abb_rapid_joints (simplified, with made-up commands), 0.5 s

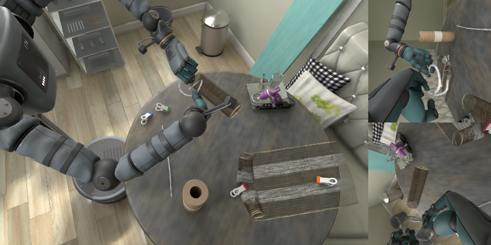R joints 52 35 -28 74 80 -84 96, 555 -126 1007, 3 97 -25, 40 -24 -88, 0, tips 15 36 126, 24 48 125, 7 51 126, -10 43 56, -22 41 51. L joints 110 21 -130 86 31 7 19, 574 -46 1019, 73 -22 -64, 23 97 -7, 10, tips 17 -29 106, 17 -65 107, 6 -44 72, -10 -41 63, -21 -39 59. Torso joints 749. Camera 413 -503 1595, 12 44 -89, 97 -26 0
T_ROB_R: MoveAbsJ [51.7,34.6,-27.8,74.4,80.0,-84.1,96.0], v10, fine, tool0;
T_ROB_R: g_MoveTo 0.0;
T_ROB_R: Set_thumb [15.2,35.5,125.7];
T_ROB_R: Set_index [24.2,48.0,125.0];
T_ROB_R: Set_middle [6.7,50.9,126.2];
T_ROB_R: Set_ring [-10.1,43.4,55.5];
T_ROB_R: Set_little [-21.9,41.4,51.0];
T_ROB_L: MoveAbsJ [110.4,20.7,-130.1,86.0,31.4,6.8,19.4], v10, fine, tool0;
T_ROB_L: g_MoveTo 10.4;
T_ROB_L: Set_thumb [17.4,-29.2,106.4];
T_ROB_L: Set_index [17.5,-65.0,107.5];
T_ROB_L: Set_middle [6.3,-44.0,72.3];
T_ROB_L: Set_ring [-9.9,-40.8,62.8];
T_ROB_L: Set_little [-21.2,-39.3,58.7];
Set_torso [749.0];

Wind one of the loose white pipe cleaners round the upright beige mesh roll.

T_ROB_R: MoveAbsJ [51.1,34.4,-27.5,73.1,80.1,-83.0,93.0], v20, fine, tool0;
T_ROB_R: Set_thumb [16.4,54.5,118.8];
T_ROB_R: Set_index [21.7,41.4,122.8];
T_ROB_R: Set_middle [5.4,43.5,122.1];
T_ROB_R: Set_ring [-10.4,42.8,55.5];
T_ROB_R: Set_little [-21.4,41.4,51.0];
T_ROB_L: MoveAbsJ [113.2,24.0,-128.8,93.5,32.4,1.6,20.2], v60, fine, tool0;
T_ROB_L: g_MoveTo 9.2;
T_ROB_L: Set_thumb [17.6,-29.6,106.4];
T_ROB_L: Set_index [17.5,-64.2,108.0];
T_ROB_L: Set_middle [6.4,-43.6,73.8];
T_ROB_L: Set_ring [-9.8,-40.6,65.9];
T_ROB_L: Set_little [-20.8,-39.5,59.4];
